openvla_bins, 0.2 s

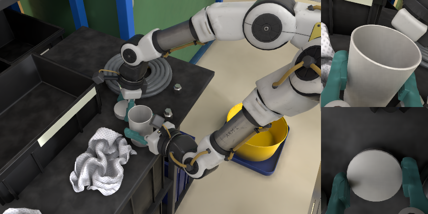R -101 2 850, -22 72 65, -34 -69 65, 64. L -52 45 758, -72 -37 59, 68 -53 50, 62. Camera 640, -1 -68 -73

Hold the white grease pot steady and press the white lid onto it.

129 115 111 128 134 134 188 128 128 128 128 128 128 184
